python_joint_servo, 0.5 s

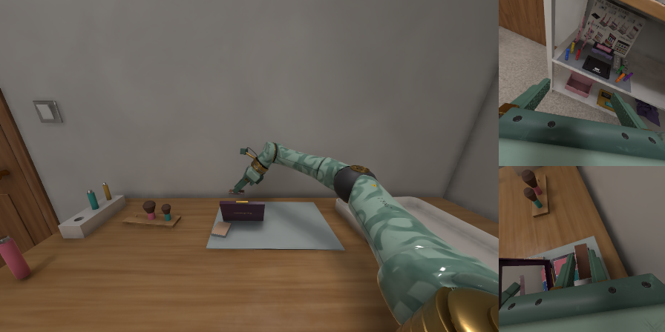R joints 119 64 -96 59 -79 74 -68, 701 -478 895, 54 40 -74, 60 -80 0, 25. L joints -43 49 30 124 123 -30 117, 393 357 683, 71 -52 -48, -56 -83 7, 110. Torso joints 132. Base. Head -46 19. Camera 234 -67 1203, 66 -68 -32, -72 -69 0
right.servo_j([2.076, 1.114, -1.671, 1.037, -1.379, 1.297, -1.192])
right.gripper.move(0.025)
left.servo_j([-0.750, 0.850, 0.517, 2.167, 2.148, -0.531, 2.046])
left.gripper.move(0.110)
torso.move(0.132)
base.move(0.000, 0.000, 0.000)
head.move(-0.804, 0.329)

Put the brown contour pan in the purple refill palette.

right.servo_j([1.955, 1.076, -1.644, 0.937, -1.286, 1.309, -1.405])
right.gripper.move(0.021)
left.servo_j([-0.749, 0.849, 0.517, 2.167, 2.150, -0.533, 2.044])
